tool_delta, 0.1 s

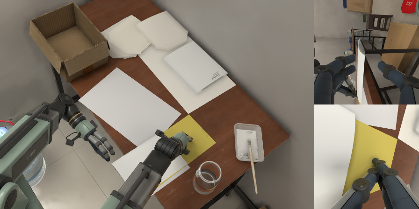R 186 1145 567, 34 81 49, 46 -59 66, 0, tips 0 23 143, 12 20 157, -12 20 157. L -83 1149 511, 69 24 -68, -17 97 17, 44, tips 0 31 145, 12 -30 147, -12 -30 147. Camera 1155, 7 84 53, 100 -8 0

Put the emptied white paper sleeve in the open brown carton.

R500497502501500500500t500514490i500468490m500467490 L500500500500500500501t500500500i500500500m500500500
